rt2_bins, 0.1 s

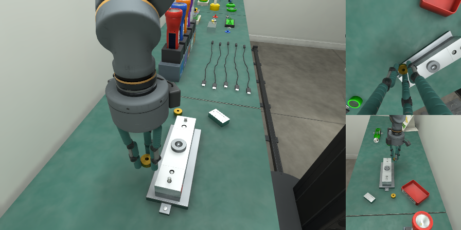R 585 312 89, -1 0 -100, 11 -99 0, 28. Camera 472 563 462, 16 -73 -66, -97 -24 2

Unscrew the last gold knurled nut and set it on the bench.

0 137 124 114 128 128 112 215
